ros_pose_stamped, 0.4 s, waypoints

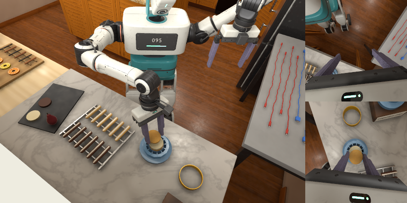R 593 -29 977, 19 12 -97, 53 -85 -1, 55. L 338 283 1136, 0 0 -100, 0 100 0, 128. Base. Camera 936 -85 1618, -63 7 -77, 5 100 5
right_pose: {position: {x: 0.5934, y: -0.0294, z: 0.9775}, orientation: {x: -0.956, y: -0.272, z: -0.109, w: 0.034}}
right_gripper: {position: 0.0547}
left_pose: {position: {x: 0.3378, y: 0.2832, z: 1.1361}, orientation: {x: 0.000, y: 1.000, z: 0.001, w: 0.000}}
left_gripper: {position: 0.1280}
base: {forward: 0.0000, left: 0.0000, turn_left: 0.000}

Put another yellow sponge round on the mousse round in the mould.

right_pose: {position: {x: 0.6050, y: -0.0181, z: 0.9662}, orientation: {x: -0.953, y: -0.276, z: -0.116, w: 0.034}}
right_gripper: {position: 0.0544}
left_pose: {position: {x: 0.3377, y: 0.2826, z: 1.1363}, orientation: {x: 0.000, y: 1.000, z: 0.000, w: 0.000}}
